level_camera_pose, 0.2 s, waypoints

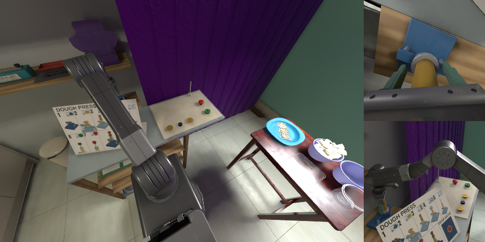R -512 593 711, 0 100 0, -63 0 -78, 78. Base. Camera 715, 0 79 62, 100 0 0
R372648428500600500437500422078 B500500500

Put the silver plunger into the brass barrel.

R376641426500600500441500419078
